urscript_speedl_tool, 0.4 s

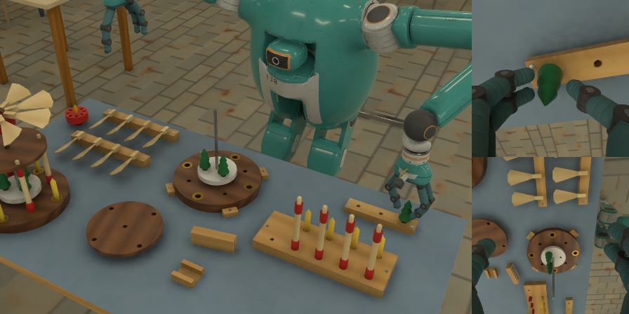R -287 569 1301, 4 100 -1, 49 0 87, 115, tips 0 -67 146, 12 65 146, -12 65 147. L 423 884 996, 5 100 -5, -71 7 70, 32, tips 0 25 145, 12 -24 146, -12 -24 147. Base. Camera 1709, 0 59 81, 100 0 0

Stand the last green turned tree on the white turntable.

speedl(in_tool([0.000, 0.000, 0.000, 0.00, 0.00, 0.00]), a=5) # right
rq_move(21) # right
set_thumb([0.000, 0.000, 0.000]) # right
set_index([0.000, 0.000, 0.000]) # right
set_middle([0.000, 0.000, 0.000]) # right
speedl(in_tool([0.000, 0.002, 0.026, 0.00, 0.00, 0.00]), a=5) # left
rq_move(193) # left
set_thumb([0.000, -0.006, 0.000]) # left
set_index([0.000, 0.004, 0.000]) # left
set_middle([0.000, 0.004, 0.000]) # left
set_base([0.000, 0.000, 0.000])
